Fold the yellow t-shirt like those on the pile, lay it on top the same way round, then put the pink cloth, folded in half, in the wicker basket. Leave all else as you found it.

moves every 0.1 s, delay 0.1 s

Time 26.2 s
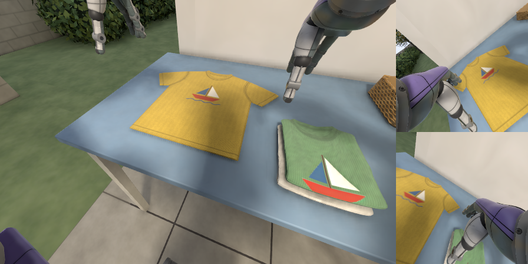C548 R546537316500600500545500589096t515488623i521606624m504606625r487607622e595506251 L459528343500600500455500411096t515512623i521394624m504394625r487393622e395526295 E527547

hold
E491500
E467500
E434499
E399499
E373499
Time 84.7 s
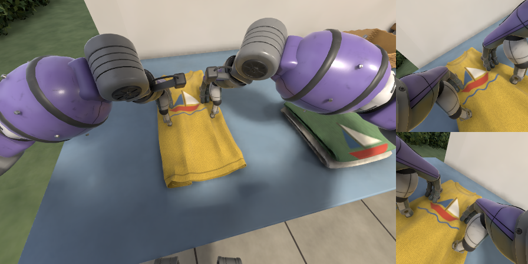C552 R508578334488599493467502595050t515514624i521579625m504580625r488579622e592544286 L480578327514599501512500401051t515487625i521421625m504420625r488421622e407555280 E500552

Rt500504500i500495500m500496501r500495500 Lt500496500i500505500m500505500r500505500
R500504499t500504500i500495500m500496501r500495500 Lt500496500i500505500r500505500
Rt500504500i500495500m500496501r500495500 Lt500495500i500505500m500504501r500505500
Rt500504500i500495500m500496501r500495500 Lt500495500i500505500m500504501r500505500
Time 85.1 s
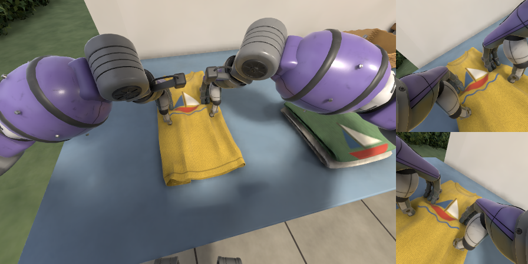C552 R508578334488599493467503595041t515519624i521574625m504575625r488574622e592544286 L480578327514599501512500401042t515483624i521427625m504425625r488426622e407555280 E500552

Rt500504500i500495500m500496501r500495500 Lt500495500i500505500m500504501r500505500
R500505499t500504500i500494500m500496501r500495500 Lt500495500i500505500m500504501r500506500
Rt500504500i500494500m500496500r500495500 Lt500495500i500505500m500504501r500506500
R500504499t500505500i500494500m500496501r500495500 Lt500495500i500505500m500504501r500506500
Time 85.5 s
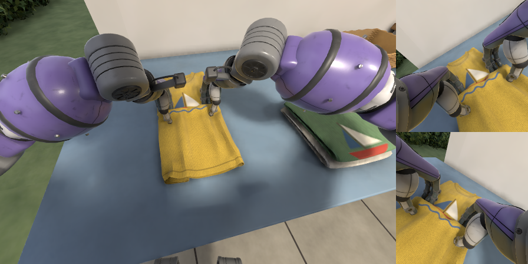C552 R508578334488599493467503595031t515523625i521568626m504570625r488568622e592544286 L480578327514599501512499401032t515478625i521433625m504431625r488432622e407555280 E500552

Rt500505500i500494500m500496501r500495500 Lt500494500i500505500m500504501r500506500
Rt500505500i500494500m500496501r500495500 Lt500494500i500505500m500504501r500506500
R500505500t500505500i500493500m500496501r500495500 Lt500494500i500506500m500504501r500506499
Rt500505500i500493500m500496501r500495500 Lt500493499i500506499m500504500r500506499
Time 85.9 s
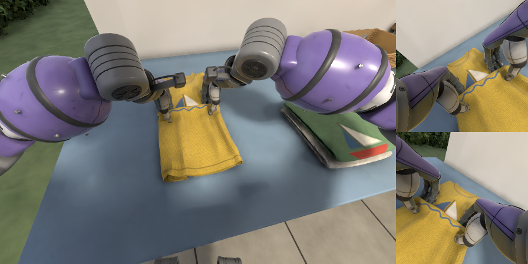C552 R508578333488599493467503595020t515528625i521562626m504564625r488562622e592544286 L480578327514599501512499401021t515473625i521439626m504436625r488438622e407555280 E500552

R500504499t500506499i500493499m500496500r500494500 Lt500493499i500506499m500505500r500506500
Rt500506499i500492499m500496500r500494500 Lt500493500i500506500r500505500
Rt500506499i500493499m500496500r500494500 Lm500503501r500505500
Ri500493500m500497501r500494500 Lt500493500i500505500m500503501r500505500
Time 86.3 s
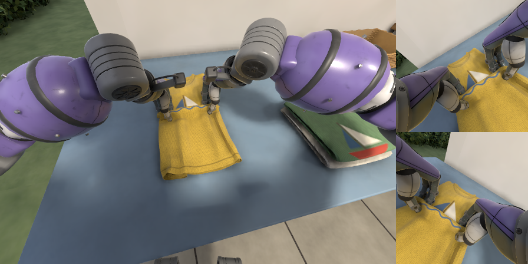C552 R508578333488599493467503594010t515532625i521555626m504558624r487556622e591544286 L480578327514599501512499401010t515468625i521445626m504442625r488445622e407555280 E500552

R500504500t499506500i499493499m499497501r500494499 Lt500491499i500507499m500504501r500505500
Rt499501499i499493498m499496500r500494499 L501505500499500500500t500495498i500507498m500504500r500506500
Ri499495499m500495500 Li500507498m500505500
Rt500502499i500498499m500495500 L500504499i499503499m500505500
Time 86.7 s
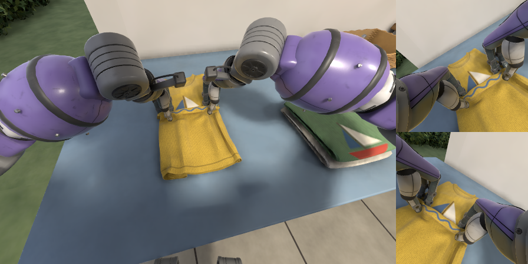C552 R508578334488599493467503594007t515531625i521551626m504554625r487549622e591544286 L480578327514599501512499401006t515468626i522448626m504446625r487450622e408555280 E500552

Rm500496500 L500504499m500504500r500502499
Rt501514497i500494498m500499499 Lt500490498i499504499m500500499
Rt502528490i499487494m501495497 Lt501476492i499512495m500503497
Rt504539483i497480490m501491495 Lt503465485i498519491m500507496
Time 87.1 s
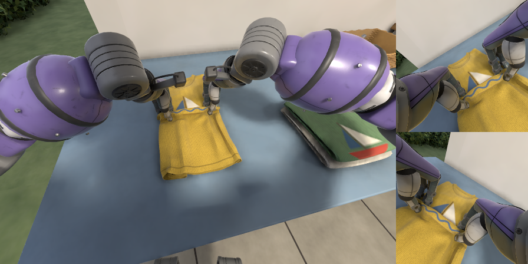C552 R508578333488599492467503594005t516530625i521548625m504552624r487547621e591544286 L480578327514599500512499401005t516469625i521449626m504448625r487453622e408555280 E500552

Rt504539482i498478489 Lt504460481i497522489m500509495
R501504500500500500500
Lt504462482
R500505500m500491496 Lm502509496
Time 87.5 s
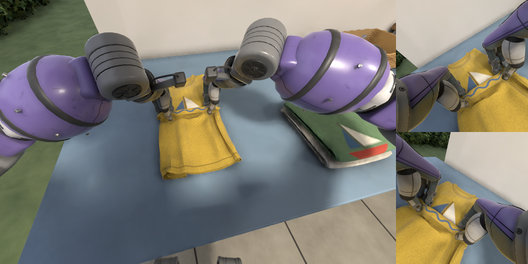C552 R508578333488599493467503594002t516533625i521549625m504551624r487548622e592544286 L480578327514599500512499401003t516466625i522449626m503448624r487452622e408555280 E500552

Lt504462482
R500504500 L500505500
Rt504538482 Lm500510495
L500504500
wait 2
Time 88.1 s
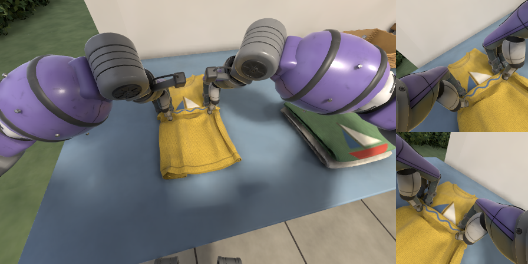C552 R508578333488599493467503594002t516533625i521549625m502550624r487548622e591544286 L480578327514599500512499401003t516466625i522449626m504448625r487452622e408555280 E500552

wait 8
R501500500 L500500500
R501495500 L500495500
R500490501 L500489500
R500485501t504538482 L500484500
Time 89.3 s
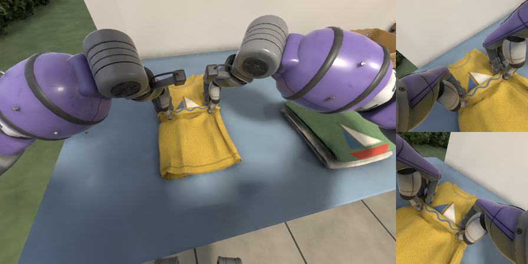C552 R509576333488599492467503594002t516533625i521550625m502550624r487548621e591543286 L480576326514599500512498401002t516466625i522449626m504448625r487452622e408554280 E500552

R500482500501500500500m502491495 L499482500
R501481500 L499481500
R501479500 L499480500
R501479500500500501500 L500479500
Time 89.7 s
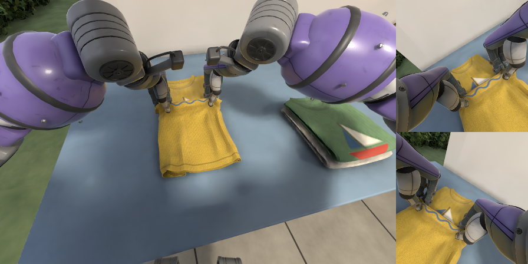C552 R509569333488599493467503595001t516533625i521550625m502549624r487547621e591541287 L479569326514599500512498401002t516466625i522449626m504448625r487452622e409552282 E500552

R500479500 L500479500e499481506
R501479501501500500500 L500478500e496475505
R500480500 L499479500501500500500e495474503
R500480500 L499480500e496476502
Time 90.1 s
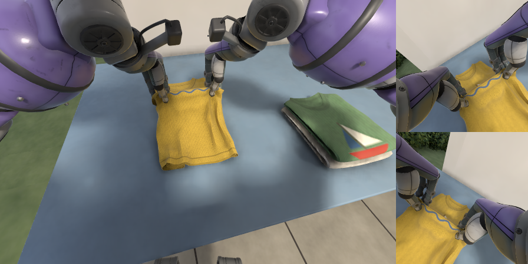C552 R509561333488599494467501595001t516533625i521550625m502549624r487547621e591537288 L479560326514599500512498401002t516466625i522449626m504448625r487452622e409545284 E500552

R501481500500500501500 L499482500e498480502
R501483501 L499484500e497482501
R501486501 L500486500e498483501
R500488500 L500488500e500486501
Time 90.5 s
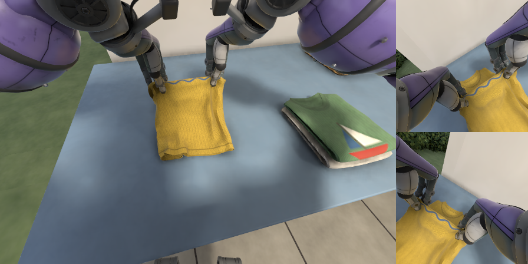C552 R509553333487599494467501595001t516533625i521550625m502549624r487547621e590533288 L479553326514599501512499401002t516466625i522449626m504448625r487452622e407536285 E500552

R500493500501500500500 L500492500e499491500
Le500496500
hold
R500500500
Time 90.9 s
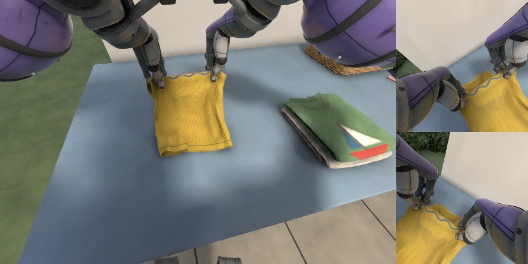C552 R509551334487599495467500595001t516533625i521550625m502549624r487547621e590531289 L479550326514599501512499401002t516466625i522449626m504448625r487452622e407532285 E500552

hold
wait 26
R500496500 L499497500
R500493500 L499493500
R500489500501500500500 L500489500501500500500
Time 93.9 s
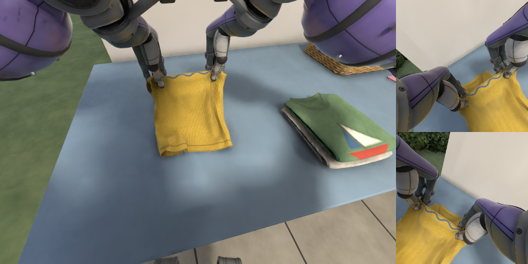C552 R509550334487599495467500595001t516533625i521550625m502549624r487547621e590531289 L479550326514599501512499401002t516466625i522449626m504448625r487452622e407532285 E500552

R500488500 L501487500e499487500
R501486500501500500500 L500486499502500501500e499481499
R500484499501500500500 L500484499e498483499
R500482499502500501500 L500483500502500500500e501487500
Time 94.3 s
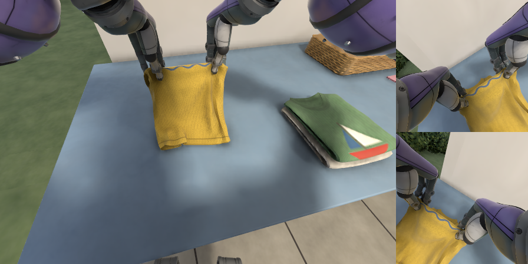C552 R509545334487599496467499595001t516533625i521550626m502549624r487547621e589529289 L479544326513599503512502401002t516465625i522449626m504448625r487452622e407527285 E500552

R500481500 L500482500e500485499
R501481500501500500500 L500480500502500500500e499479497
R500480500502500500500 L500480499
R500480499 L499480499502500500500
